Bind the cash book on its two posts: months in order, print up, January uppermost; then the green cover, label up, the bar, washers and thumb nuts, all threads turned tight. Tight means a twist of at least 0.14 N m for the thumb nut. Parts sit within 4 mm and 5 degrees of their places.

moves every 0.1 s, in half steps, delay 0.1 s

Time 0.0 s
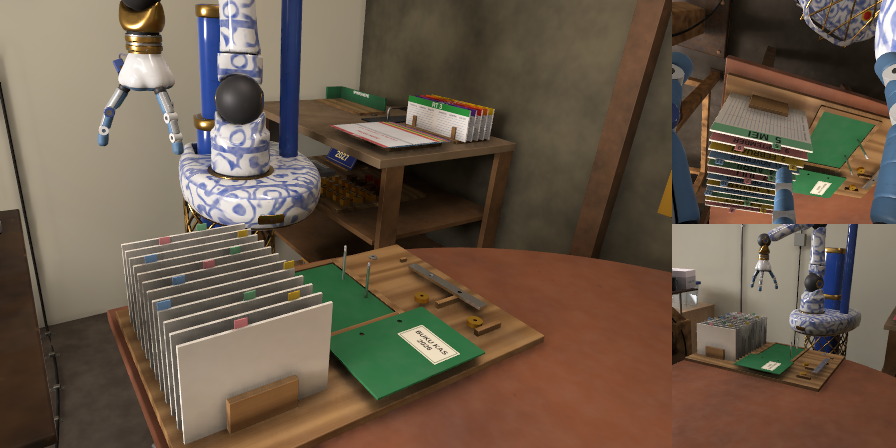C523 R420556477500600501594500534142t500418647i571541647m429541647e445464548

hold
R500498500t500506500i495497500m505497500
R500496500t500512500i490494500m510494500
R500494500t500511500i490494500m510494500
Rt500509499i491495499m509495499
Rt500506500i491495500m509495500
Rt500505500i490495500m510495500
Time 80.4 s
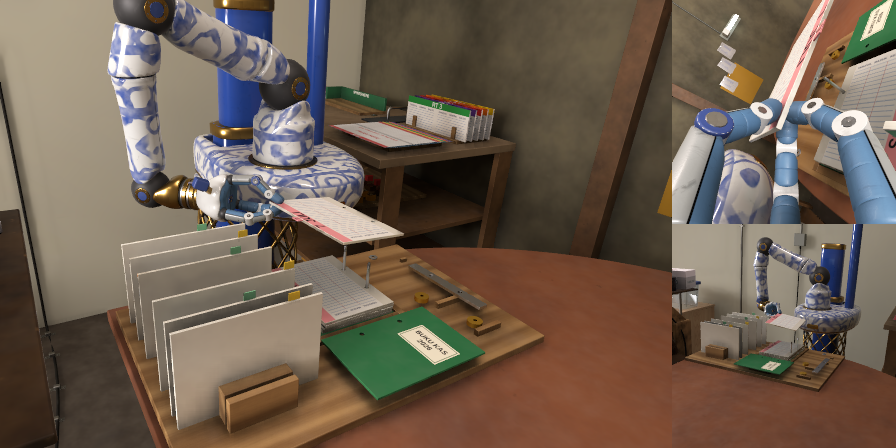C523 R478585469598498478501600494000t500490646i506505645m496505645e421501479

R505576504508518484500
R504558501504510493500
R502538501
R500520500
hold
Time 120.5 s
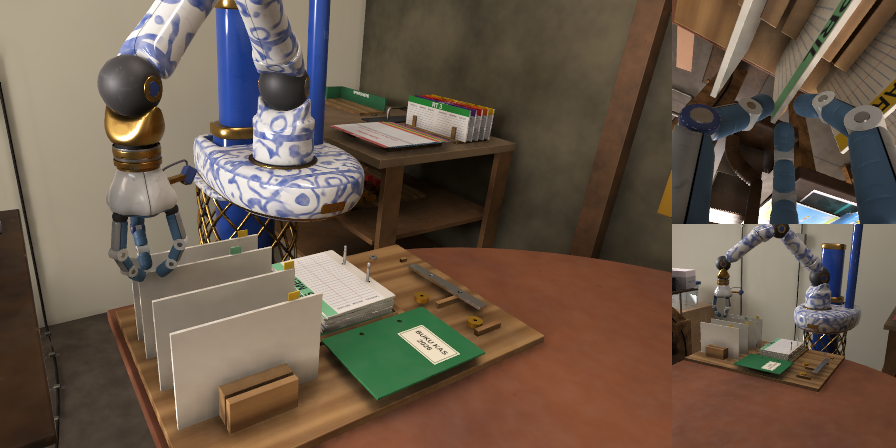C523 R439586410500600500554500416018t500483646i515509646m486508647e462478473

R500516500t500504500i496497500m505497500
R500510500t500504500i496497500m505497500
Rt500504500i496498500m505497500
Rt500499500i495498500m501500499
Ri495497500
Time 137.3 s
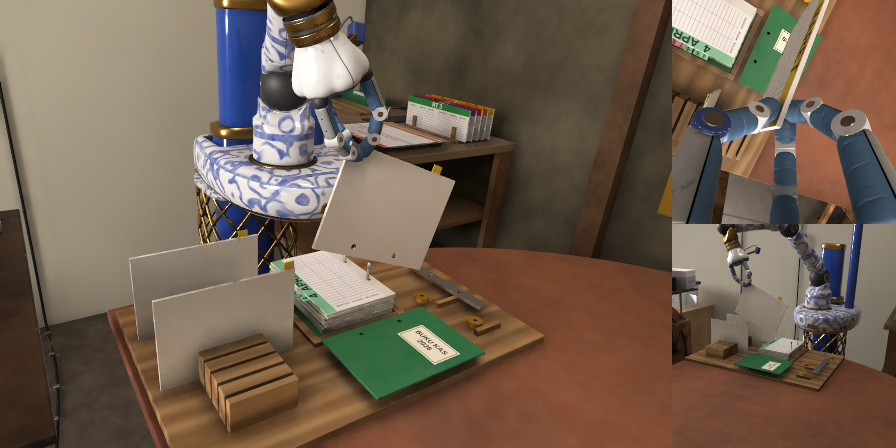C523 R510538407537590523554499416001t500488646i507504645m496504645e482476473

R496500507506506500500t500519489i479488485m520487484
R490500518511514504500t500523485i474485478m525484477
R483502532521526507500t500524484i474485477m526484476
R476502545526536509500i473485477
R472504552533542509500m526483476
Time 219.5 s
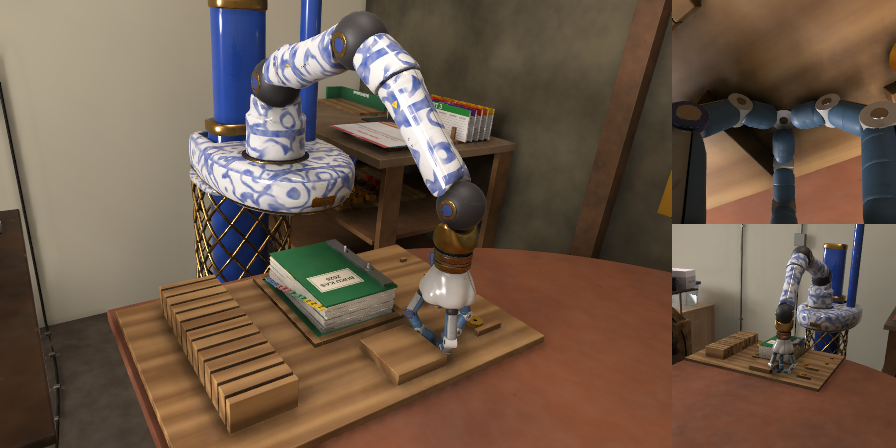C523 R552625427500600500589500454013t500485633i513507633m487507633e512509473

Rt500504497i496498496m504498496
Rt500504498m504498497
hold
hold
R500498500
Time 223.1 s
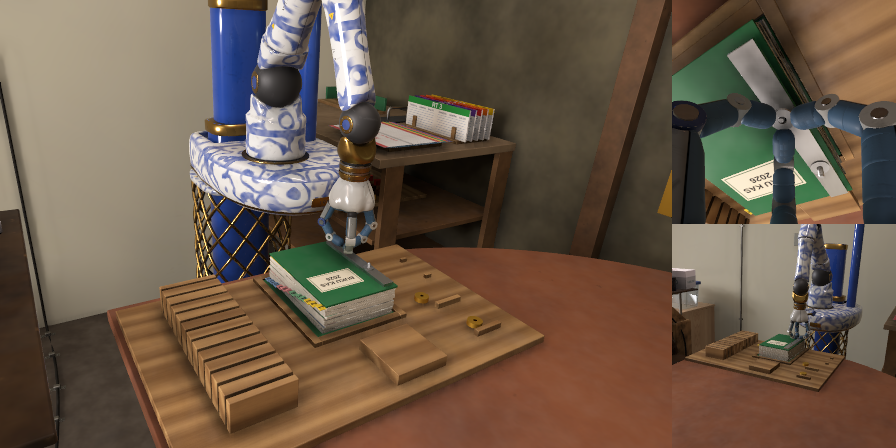C523 R512606475497600503589504454014t500484633i513507632m488507632e493468497

R500510500
hold
Rt500505497
hold
hold
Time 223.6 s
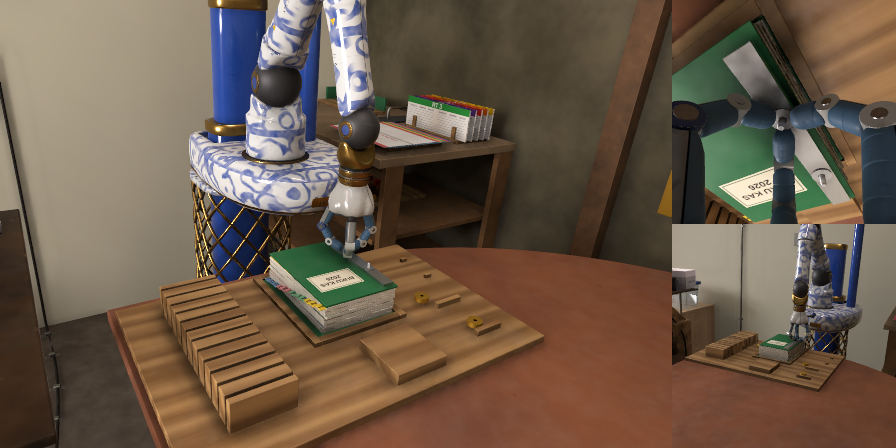C523 R512608475497600503589504454014t500484633i513507632m488507632e495469496

Rt500502498i498499499m502498499
Rt500499500i499500500m500499500
Ri501501500m499500500
Rt500498500i502501500m498501500
Rt500497500i503502500m497502500
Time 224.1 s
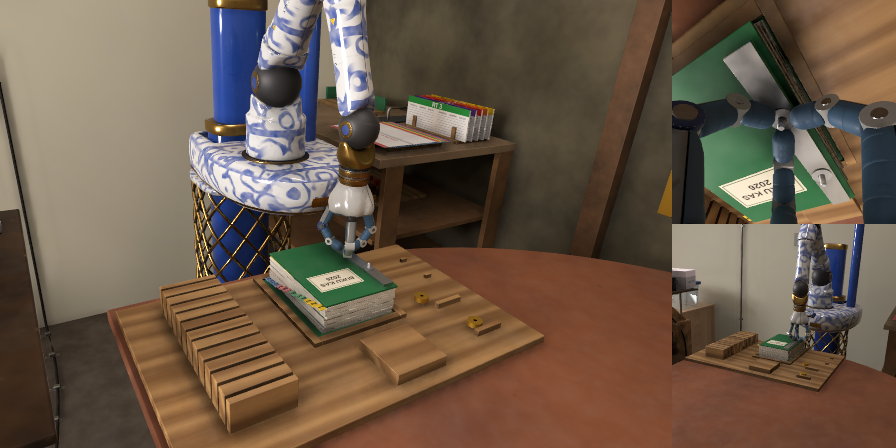C523 R512608475497600503589504454014t500484632i513507632m488507632e495469496

Rt500496500i504502500m496502500
Rt500496500i506503500m494504500
Ri504502500m494504501
Rm494504501
hold
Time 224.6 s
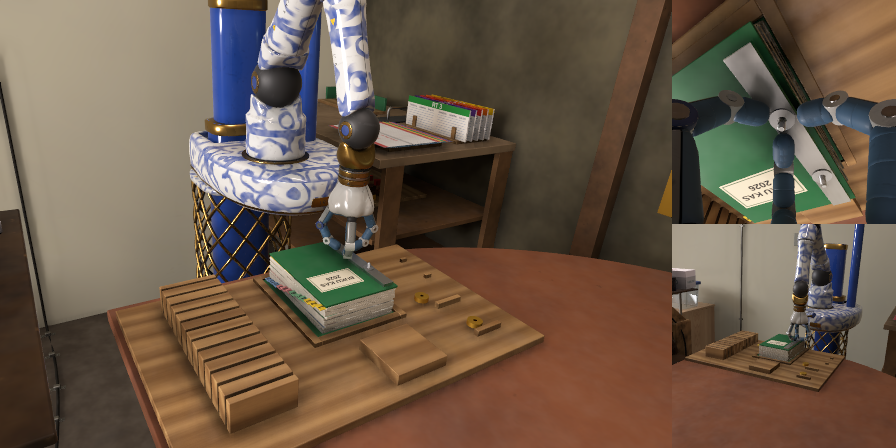C523 R512608475497600503589504454026t500479633i518510632m482510632e495469496

Rm497502501
hold
Rm499501502
hold
Rm500500502
R500494500500498500500
R503482499
R512470496500484500500t500496500i503502500m497502500
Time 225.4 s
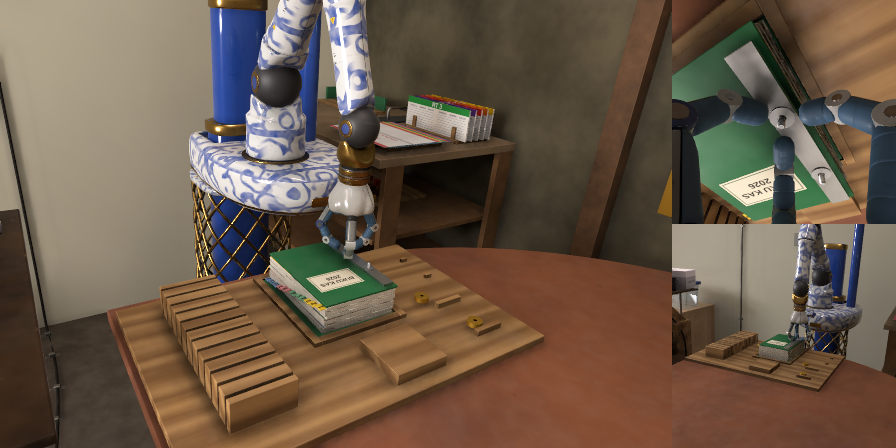C523 R512607475497600503589504454029t500478632i519511632m480512634e494469496

R527464488500462500500m498501499
R546470482498434499500t500497500
R566484474499410497500
R577496472499396497500
R581500469501390498500
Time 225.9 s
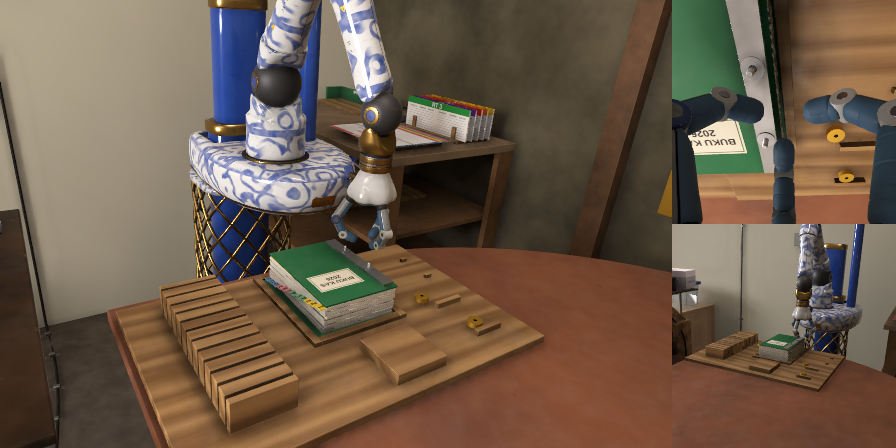C523 R523600471497600501600503506035t500474632i522512632m478513633e492467498

R578504470501390496500
R578510470499390496500
R574528470499396496500
R570554473501404496500
R554564478501424498500
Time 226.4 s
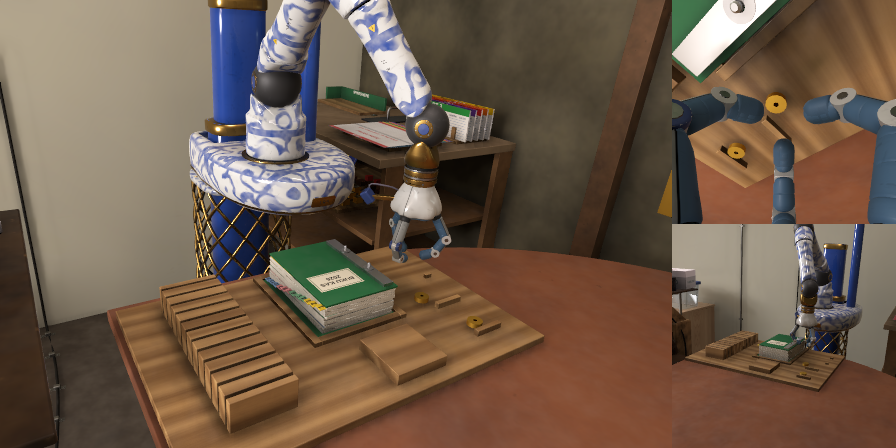C523 R544604463499600500551501586035t500474632i522513632m478513633e495478486

R534556488499452497500
R516534495499476497500
R504516499
R500504500
hold
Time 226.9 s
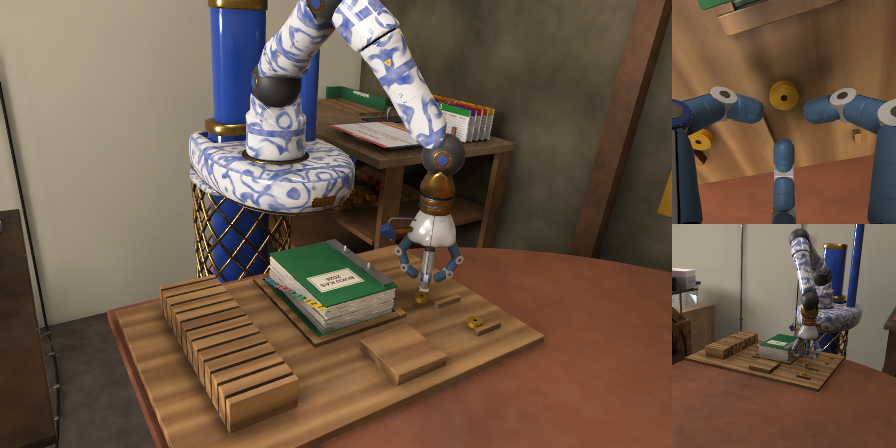C523 R550615460500600500522500598035t500474632i522513632m478513633e500490477

hold
R498510499
R498522499
R498532499
R498532499
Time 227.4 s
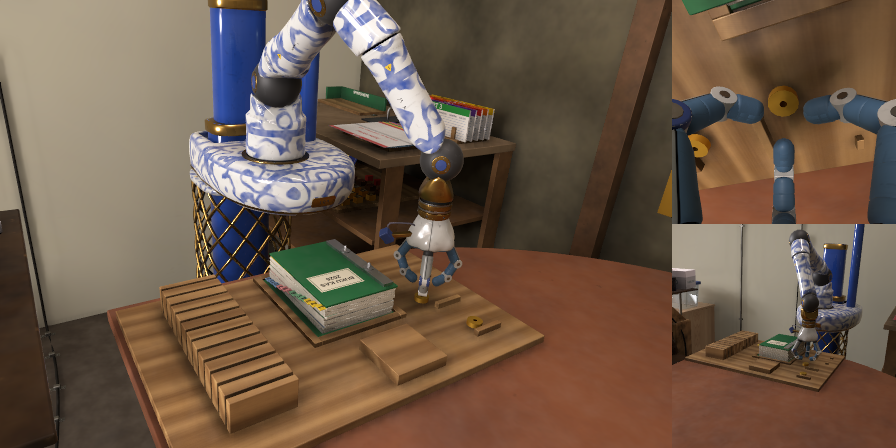C523 R550618460500600500522500598035t500474632i522513632m478513633e501491477

R498528499
R500522500
R500518500
R500514500
hold
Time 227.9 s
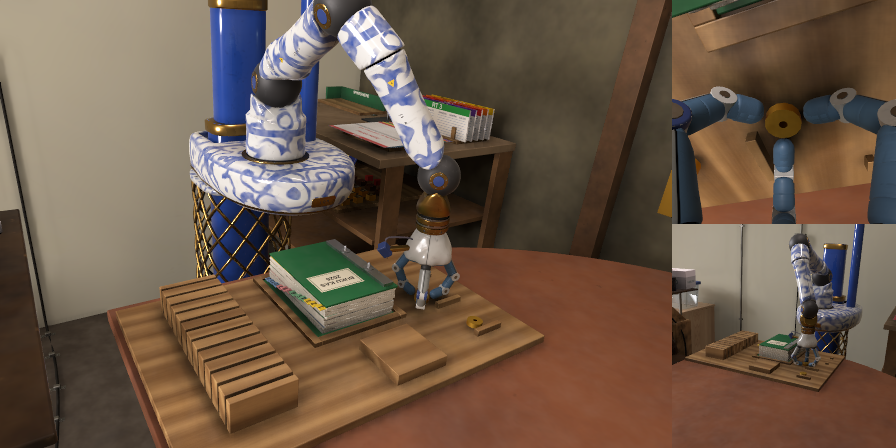C523 R550624460500600500522500598035t500474632i522513632m478513633e503496475

hold
hold
Rt500506500i496498500m505497500
hold
Ri496498500
Rt500503500i496497500m505497500
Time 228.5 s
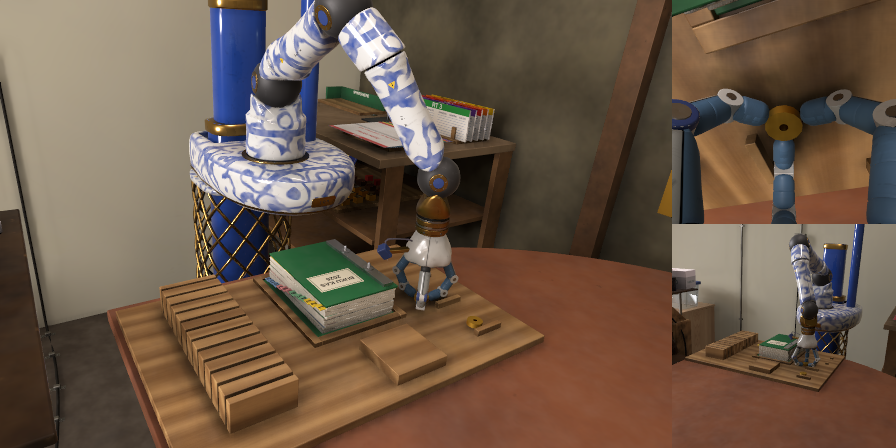C523 R550625460500600500522500598026t500479633i519511632m481511633e504496475

Rt500498500i500499500m505497500
Rt500499499i499499499m502499499
Rt500502498i495498497m504498497
Rt500505497i493497496m505497496
hold
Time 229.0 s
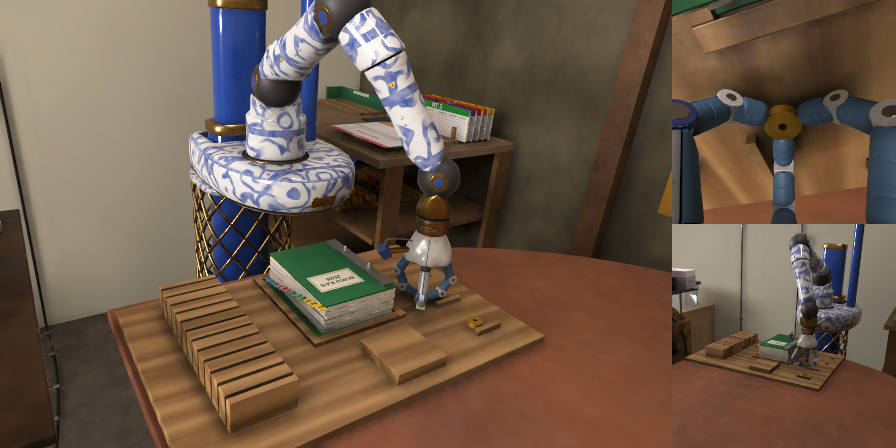C523 R550625460500600500522500598023t500479632i518510632m484509633e504496475

Rt500505498i494497497
hold
hold
R500494500i494496497m506497496
R497486501500498500500
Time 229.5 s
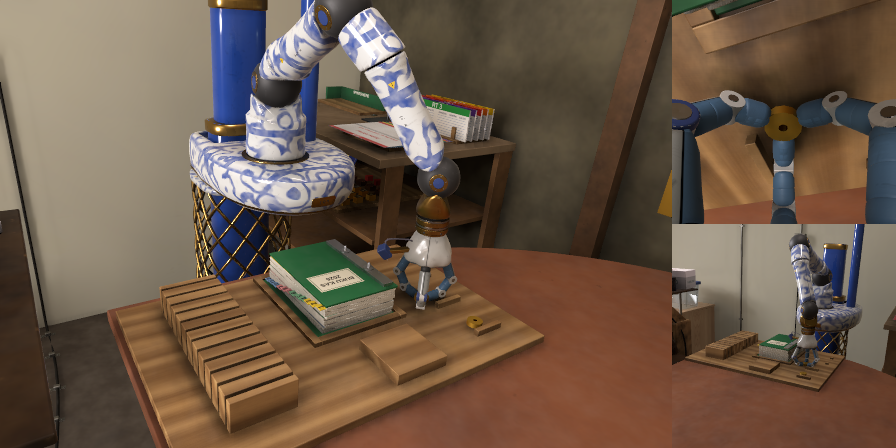C523 R550624460500600500522500598022t500480632i517510632m484509632e504496475

R496464501500494500500
R490442499500488500500
R481420500500478500500
R468408500500464500500
R454416497500446500500t500505498i493495496m506495496
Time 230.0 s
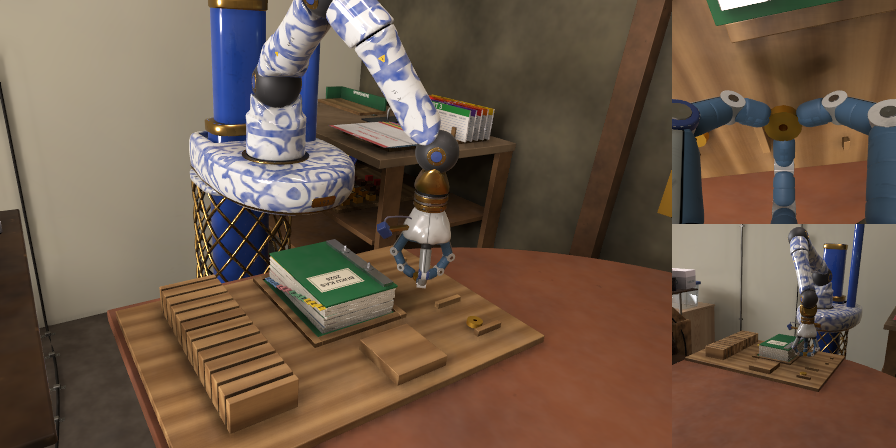C523 R547611460500600500510500600022t500480632i517510632m485509632e498488477

R442436497500430500500t500506497i492495495m507495495
R432462496499416502500i491495495
R425480497501408503500
R429492497502410501500i492495495
R437500498500422500500
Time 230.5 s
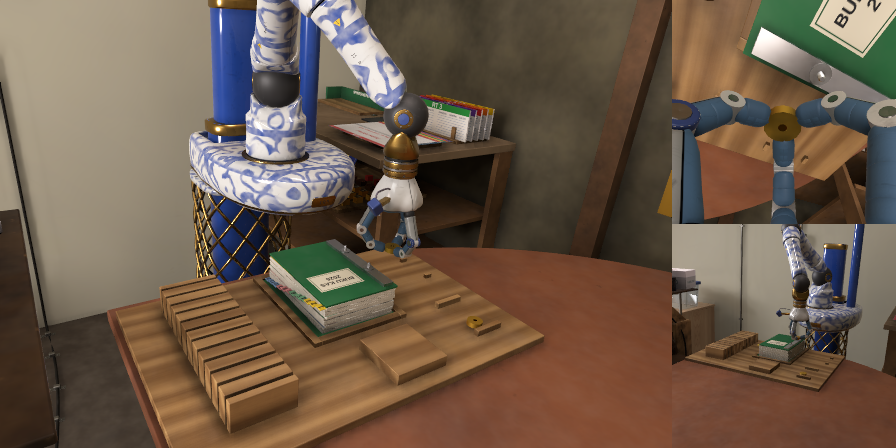C523 R530598460500600500444500583022t500480632i516509632m484509632e478479480

R456504498500446500500
R477506500500470500500
R492506499502486501500
Rt500504498i495496497m504496498
hold
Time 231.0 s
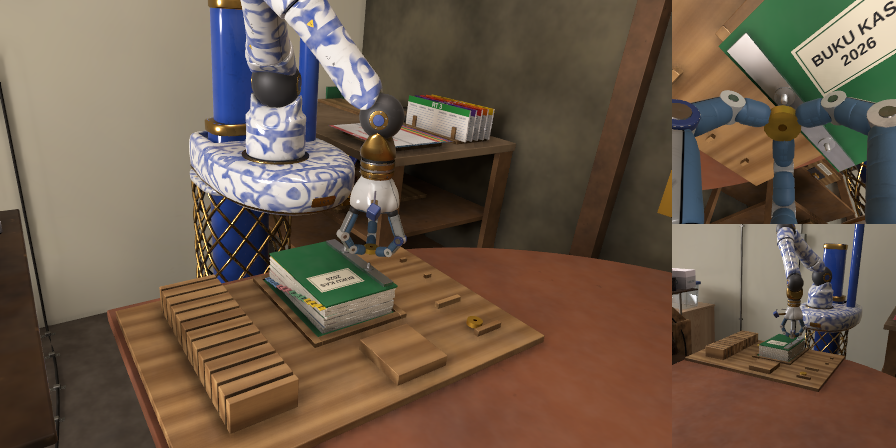C523 R523600459500600501418500558022t500480632i516509632m484509632e468479479

hold
R498506499496502499500m505497497
R499512497494500498500
R499516497494500498500
R497518497494500498500
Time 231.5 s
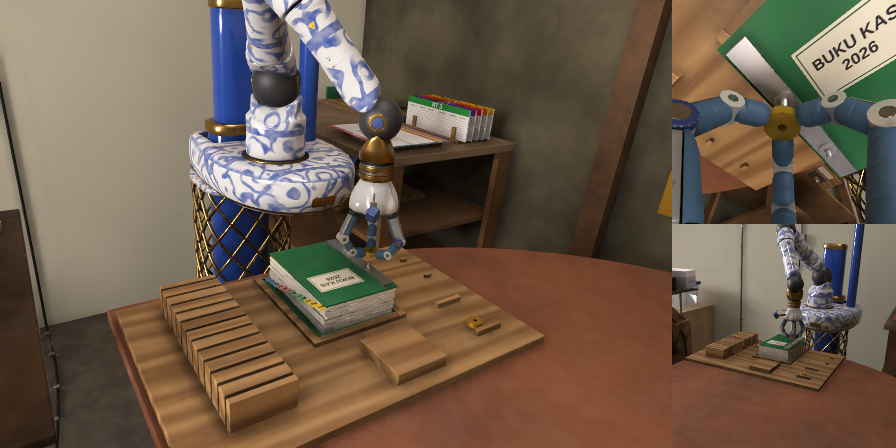C523 R522601459501600498418502558022t500480632i517509632m484508632e469479479

R499516497
R500514500
R500512500
R500510500
hold
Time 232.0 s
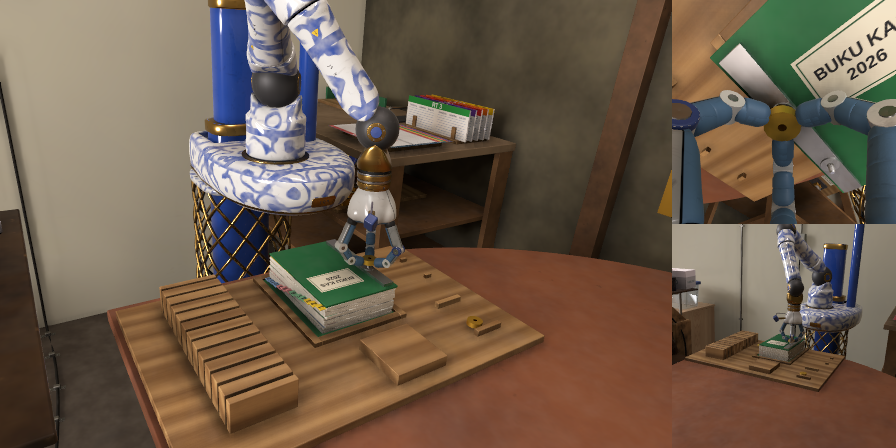C523 R522605459502600496419503558022t500480632i517509632m484508632e471480478

hold
hold
R500500500504550499500
R502500501508600501500
R502500501508622501500
R502500501504622501500t500506497i494495496m506495496
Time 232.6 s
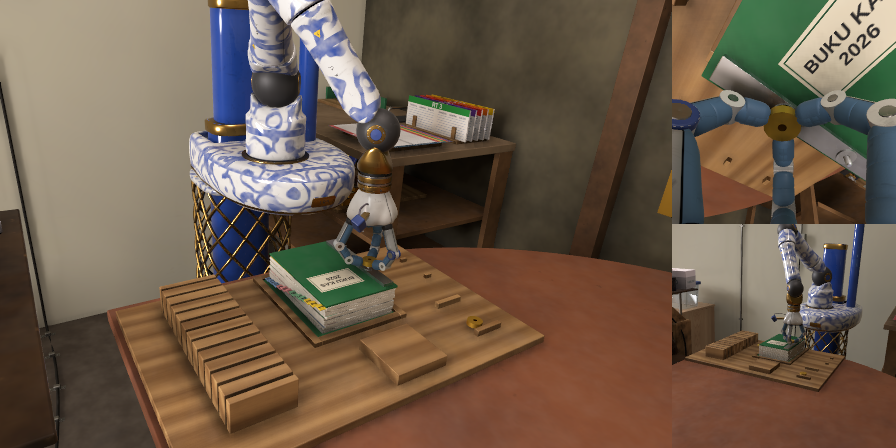C523 R522606459501600498434502575022t500480632i517509632m484509632e474480478

R500500500502622501500i493495495m507494495
R500500500502624501500t500506496i492495495
R500500500500624500500
R500500500500624500500
R500500500500622500500t500506497
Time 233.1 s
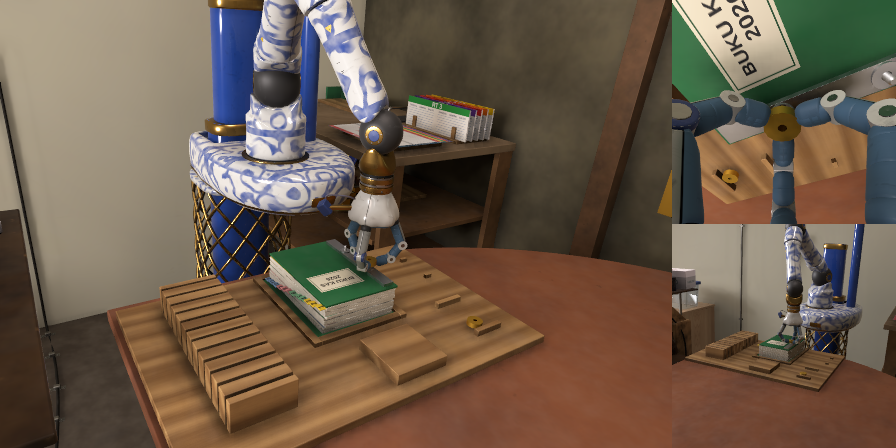C523 R523606459500600500548500588022t500480632i517509632m484509632e483476483

R501500498502622501500
R501500498502624501500
R498500499500624500500
R498500499500622500500
R498500499500622500500
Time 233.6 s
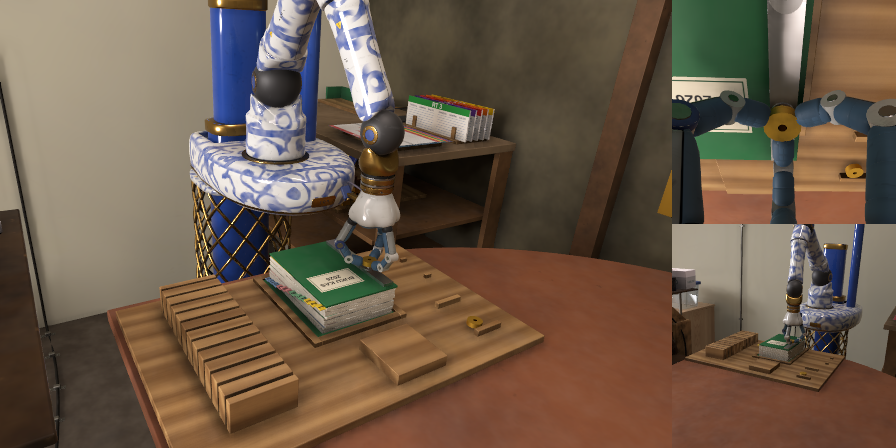C523 R523606459500600500600500496022t500480632i517509632m484509632e493474489

R498500499500624500500
R500500500500616500500
R500500500501574498500
hold
R500500500500504500500t500505497i494496496m505494496
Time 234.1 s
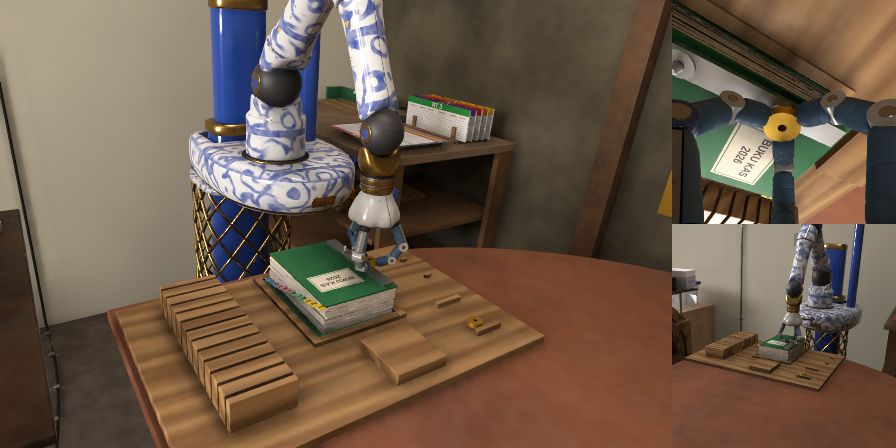C523 R523606458500600500552500415022t500480632i517509632m484508632e500473493

Rt500504498i495497497m503495497
hold
R500500500500506500500
R500500500500548500500
R499500502500592500500
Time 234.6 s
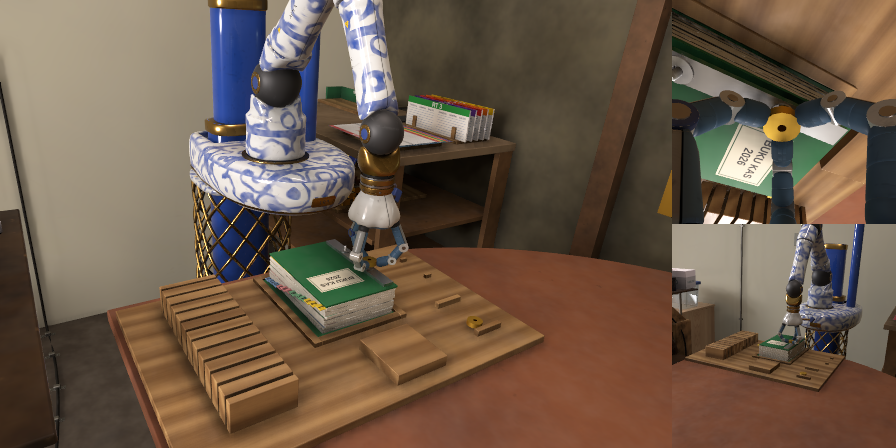C523 R523606458500600500549500413022t500480632i516509632m483508632e500473494

R499500502500616500500
R500500500500620500500t500506497i494495496m506495496
R500500500500622500500i493495496m507494496
R502500501500620500500
R500500500500620500500t500506497
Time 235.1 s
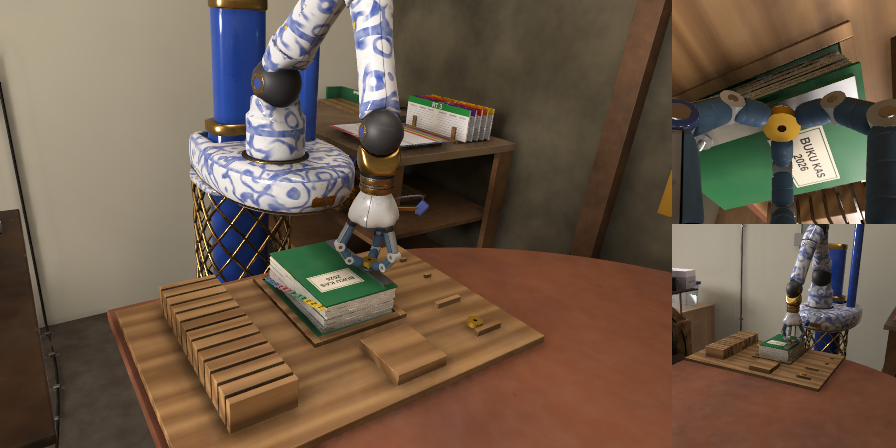C523 R522606458500600500456500410022t500480632i516509632m483508632e508474498

R502500501500620500500i493494495m508494495
R502500501500622500500
R502500501500622500500
R502500501500620500500
R502500501500620500500
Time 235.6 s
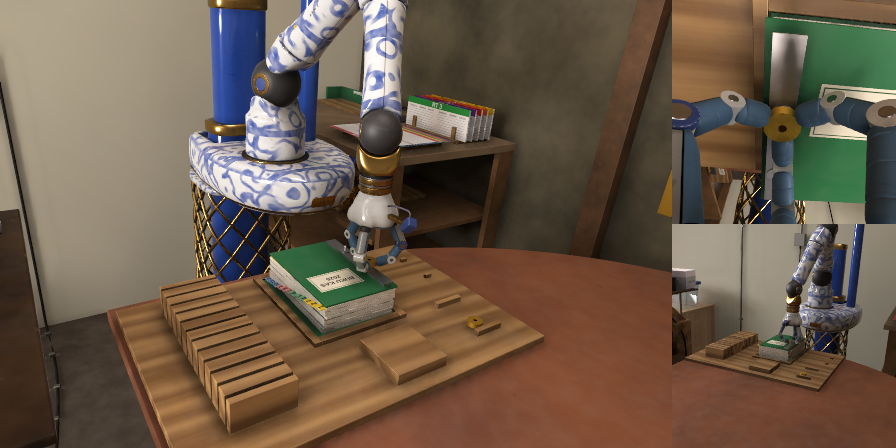C523 R522606458500600500400500498022t500480632i516509632m483508632e517476504

R503500499500620500500
R503500499500620500500
R503500499500622500500
R503500499502614501500
R501500498502572501500
